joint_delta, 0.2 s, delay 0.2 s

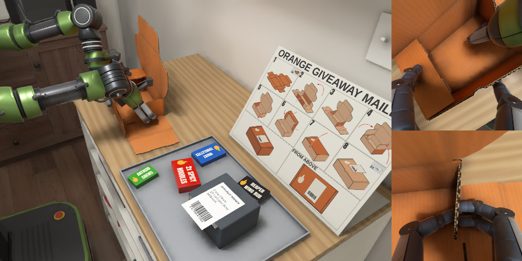R joints -6 -1 90 40 -63 76, 565 -120 5, 49 -3 -87, -3 -100 2, 0, tips 0 -7 128, 12 11 130, -12 8 125. L joints -23 4 101 29 -97 70, 494 4 72, 40 -2 -91, -62 -74 -26, 126, tips 0 75 145, 12 -72 147, -12 -80 144. Torso joints 731. Base. Camera 331 -964 624, 34 71 -62, 90 -43 1

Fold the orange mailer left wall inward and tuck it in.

R500502471513518480500t500504499i500494498m500497505 L537558384593463512500t500500501i500498499m500513505 T499 B500500500
